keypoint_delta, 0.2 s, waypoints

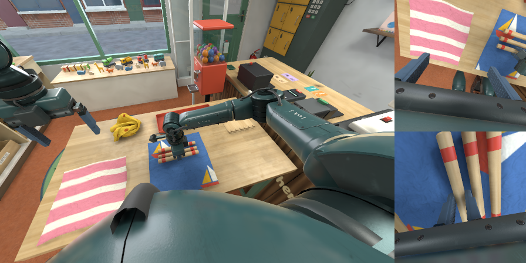R -85 525 323, 0 100 1, -28 -1 96, 19. L -343 272 232, 0 100 0, 94 0 34, 110. Base. Head -20 48. Camera 1360, 0 74 67, 100 0 0

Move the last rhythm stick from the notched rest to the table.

R500510500498500506502500494 L500500500 B500500500
